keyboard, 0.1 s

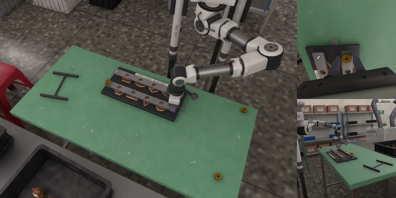R 126 957 643, 0 100 2, -25 2 -97, 36. Base. Camera 1023, 0 81 58, 100 0 0

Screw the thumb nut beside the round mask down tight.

> x36
